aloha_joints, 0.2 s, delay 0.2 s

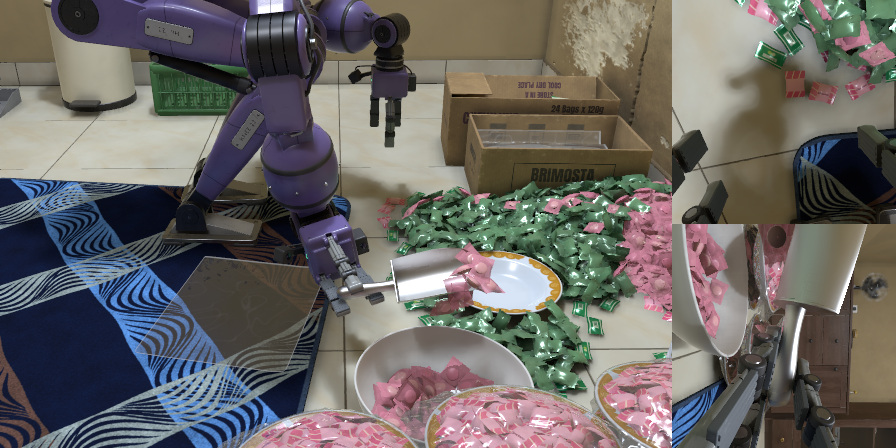R joints 41 47 -68 60 -22 -105 89, 304 -586 177, 28 -96 2, -20 -4 98, 19. L joints 33 19 -21 110 6 -91 33, 400 100 165, 0 0 -100, 0 -100 0, 128. Torso joints 19. Camera 276 -1444 745, 0 88 -47, 100 0 0
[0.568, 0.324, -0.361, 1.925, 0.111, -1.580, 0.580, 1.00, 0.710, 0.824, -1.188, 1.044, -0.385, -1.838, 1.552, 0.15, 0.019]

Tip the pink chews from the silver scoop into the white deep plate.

[0.568, 0.324, -0.360, 1.924, 0.111, -1.579, 0.580, 1.00, 0.775, 0.783, -1.256, 1.083, -0.421, -1.901, 1.485, 0.00, 0.019]
